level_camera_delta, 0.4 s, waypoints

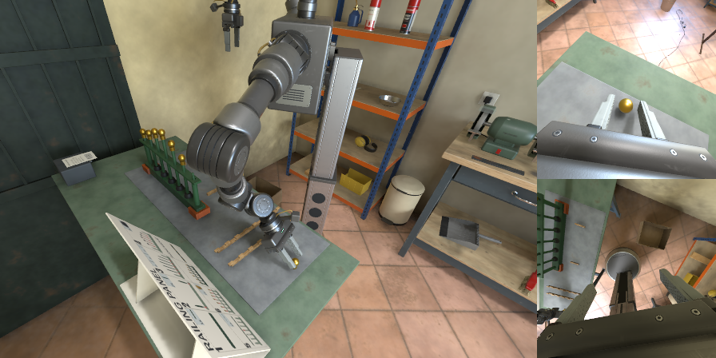R -144 203 1222, 0 100 0, 21 0 98, 110. L 120 664 488, 58 75 -32, -48 0 -88, 41. Base. Camera 710, 3 60 80, 100 -6 0

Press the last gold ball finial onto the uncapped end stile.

R500500500 L503514498500500500500 B500500500
